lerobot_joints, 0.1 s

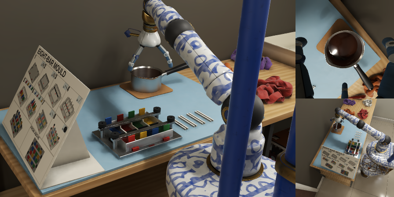R joints 0 63 -44 36 39 79 53, 720 -154 130, 17 -6 -98, 21 -97 9, 142, tips 0 -99 135, 85 49 136, -85 49 136. Torso joints 445. Base. Camera -595 789 701, 74 -53 -41, -57 -82 4
{"j1.pos": 0.4, "j2.pos": 63.4, "j3.pos": -43.7, "j4.pos": 35.5, "j5.pos": 39.1, "j6.pos": 79.0, "j7.pos": 53.0, "grip.pos": 100, "thumb_x.pos": 0.0, "thumb_y.pos": -99.2, "thumb_z.pos": 135.5, "index_x.pos": 85.3, "index_y.pos": 49.4, "index_z.pos": 135.6, "middle_x.pos": -85.3, "middle_y.pos": 49.3, "middle_z.pos": 135.6, "t1.pos": 445.2, "forward.pos": 0.0, "left.pos": 0.0, "turn_left.pos": 0.0}

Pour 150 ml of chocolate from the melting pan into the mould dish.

{"j1.pos": 0.8, "j2.pos": 64.6, "j3.pos": -43.0, "j4.pos": 35.5, "j5.pos": 39.7, "j6.pos": 76.9, "j7.pos": 52.2, "grip.pos": 100, "thumb_x.pos": 0.0, "thumb_y.pos": -99.4, "thumb_z.pos": 135.5, "index_x.pos": 84.9, "index_y.pos": 49.2, "index_z.pos": 135.8, "middle_x.pos": -84.9, "middle_y.pos": 49.2, "middle_z.pos": 135.9, "t1.pos": 445.3, "forward.pos": 0.0, "left.pos": -0.1, "turn_left.pos": 0.0}
